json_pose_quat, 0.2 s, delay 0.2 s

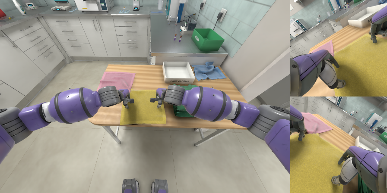R 502 -79 821, 0 9 -100, 100 4 0, 29, tips 15 16 125, 15 77 125, 6 44 74, -10 40 66. L 497 103 821, -1 -9 -100, -100 3 0, 29, tips 15 -17 124, 15 -77 125, 6 -44 74, -10 -41 66. Base. Head 0 52. Camera 161 0 1308, 62 0 -78, 0 -100 0
{"right": {"position": [0.502, -0.079, 0.821], "rotation": [0.032, -0.693, -0.719, -0.032], "gripper": 0.029, "thumb": [0.015, 0.016, 0.125], "index": [0.015, 0.077, 0.125], "middle": [0.006, 0.044, 0.074], "ring": [-0.010, 0.040, 0.066]}, "left": {"position": [0.497, 0.103, 0.821], "rotation": [0.032, 0.697, -0.716, 0.029], "gripper": 0.029, "thumb": [0.015, -0.017, 0.124], "index": [0.015, -0.077, 0.125], "middle": [0.006, -0.044, 0.074], "ring": [-0.010, -0.041, 0.066]}, "base": [0.000, 0.000, 0.000], "head": [-0.002, 0.902]}

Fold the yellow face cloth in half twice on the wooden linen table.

{"right": {"position": [0.502, -0.079, 0.816], "thumb": [0.016, 0.017, 0.125]}, "left": {"position": [0.497, 0.103, 0.817], "ring": [-0.010, -0.041, 0.065]}}
